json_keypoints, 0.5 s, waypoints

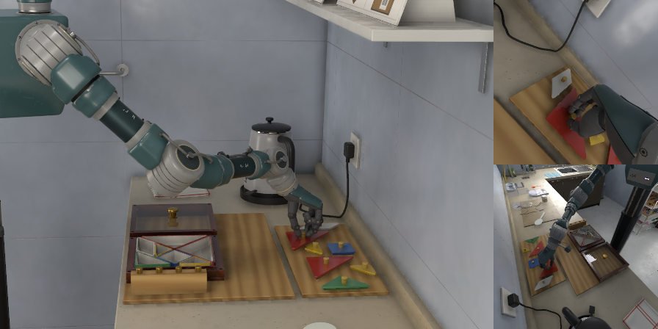R 681 -86 35, 0 0 -100, 100 0 0, 9, tips 15 34 124, 24 58 126, 6 58 125, -10 40 66, -21 39 60. Base. Camera -150 -1790 744, 35 90 -27, 93 -36 2
{"arm": {"points": [681.0, -85.9, 154.8, 666.7, -86.5, 34.8, 695.5, -86.5, 34.8], "thumb": [15.4, 34.0, 124.3], "index": [23.7, 57.6, 126.2], "middle": [6.0, 57.9, 125.5], "ring": [-9.8, 40.0, 65.9], "little": [-21.4, 39.2, 59.6]}, "base": [0.0, 0.0, 0.000]}

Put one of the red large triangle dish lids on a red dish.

{"arm": {"points": [681.0, -87.0, 157.5, 670.9, -86.4, 37.5, 690.9, -86.7, 37.5], "thumb": [15.9, 42.4, 121.6], "index": [23.1, 51.3, 123.8], "middle": [6.1, 53.8, 124.0], "ring": [-9.9, 39.9, 63.4], "little": [-20.9, 39.2, 57.1]}, "base": [-0.2, 0.2, 0.000]}
